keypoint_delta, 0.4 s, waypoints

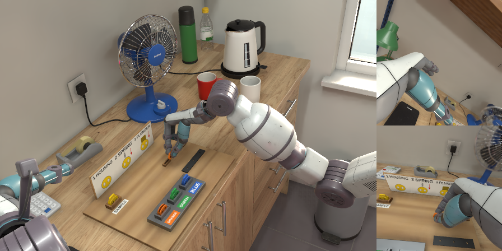R -113 793 939, -31 91 -28, -73 -4 68, 0, tips 21 48 153, 24 68 156, 9 54 80. L -305 417 460, 4 37 93, 100 -1 -4, 119, tips 21 13 152, 30 -130 154, 6 -130 154. Camera 873, -5 60 80, 100 8 0

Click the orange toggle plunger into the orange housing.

R502485392480497509481493509t501507498i502493498m500501498 L500500500500500500500500499
